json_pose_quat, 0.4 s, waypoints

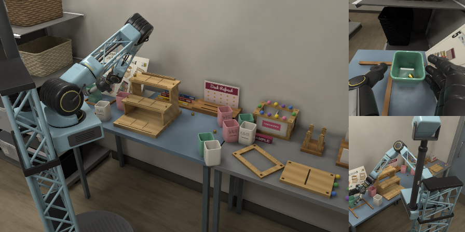R 379 669 80, -36 74 -57, 90 44 0, 99, tips 0 -63 176, 30 61 178, 0 60 178, -30 61 178. Base. Camera -137 -1249 1020, 43 74 -52, 85 -52 -3
{"arm": {"position": [0.379, 0.669, 0.080], "rotation": [0.391, -0.472, -0.751, -0.244], "gripper": 0.099, "thumb": [0.000, -0.063, 0.176], "index": [0.030, 0.061, 0.178], "middle": [0.000, 0.060, 0.178], "ring": [-0.030, 0.061, 0.178]}, "base": [0.000, 0.000, 0.000]}

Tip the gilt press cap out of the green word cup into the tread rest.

{"arm": {"position": [0.379, 0.669, 0.062], "rotation": [0.390, -0.475, -0.749, -0.246], "gripper": 0.100, "thumb": [0.000, -0.062, 0.176], "index": [0.030, 0.061, 0.179], "ring": [-0.030, 0.060, 0.178]}, "base": [0.000, 0.000, 0.001]}
